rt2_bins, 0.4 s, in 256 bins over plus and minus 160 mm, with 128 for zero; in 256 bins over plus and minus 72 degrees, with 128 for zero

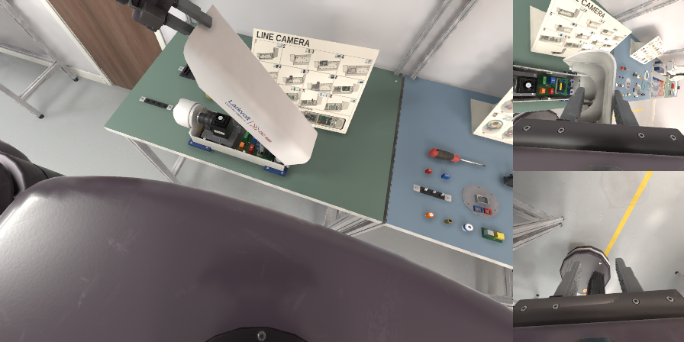R 109 -540 1054, 0 0 -100, -87 -50 0, 50. L 519 299 1295, 40 -65 -64, 0 -70 71, 41. Base. Head 20 66. Camera 108 19 1608, 38 14 -91, 34 -94 0

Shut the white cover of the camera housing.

0 128 129 128 128 128 128 138 128 187 76 122 134 132 161 128 128 128 128 128
